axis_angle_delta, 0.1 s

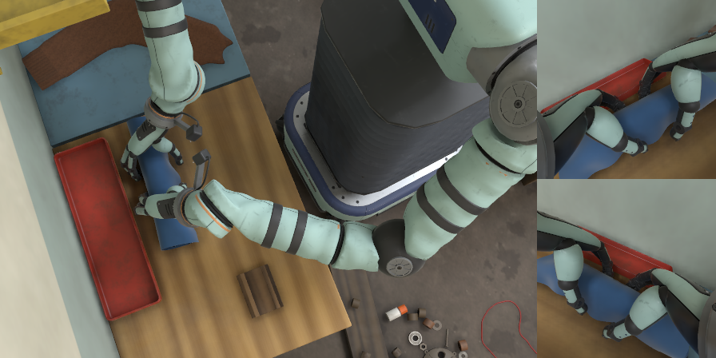R 560 -19 19, 1 44 -90, 98 -17 -7, 68, tips 13 -1 104, 18 80 105, 4 80 105. L 568 29 19, -14 -41 -90, -98 17 7, 56, tips 13 -7 106, 17 -73 106, 4 -78 105. Base. Camera 507 311 1174, -10 -18 -98, -88 47 0

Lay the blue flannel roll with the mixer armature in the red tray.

right position: 0.0 0.0 -0.1; rotation: 0.07 0.99 0.09 0.3; gripper: 5.3; thumb: 0.0 1.1 0.0; index: 0.0 -0.9 0.0; middle: -0.1 -0.9 0.0
left position: 0.0 0.0 -0.1; rotation: 0.14 0.99 0.00 0.4; gripper: 5.8; thumb: 0.0 0.1 -0.1; index: 0.0 0.1 -0.1; middle: -0.1 0.7 0.0
base: 0.0 0.0 0.0
